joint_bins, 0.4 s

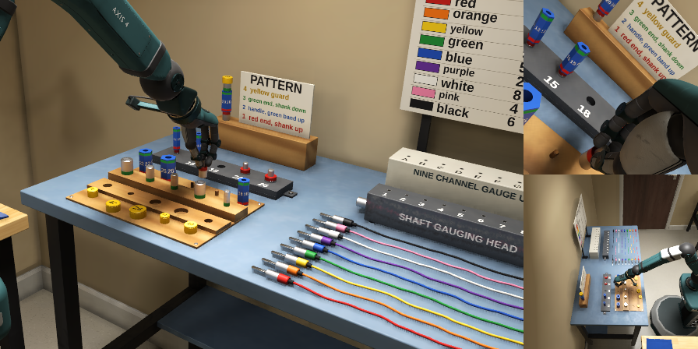R joints 0 26 108 3 -1, 656 10 69, 10 -1 -99, 99 1 10, 2, tips 15 39 124, 23 57 125, 6 55 125. Torso joints 568. Base. Camera -227 -685 505, 79 49 -38, 55 -84 5

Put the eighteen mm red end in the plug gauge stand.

121 166 61 156 127 0 128 128 128 128 128 128 128 128 128 128 128 128 128
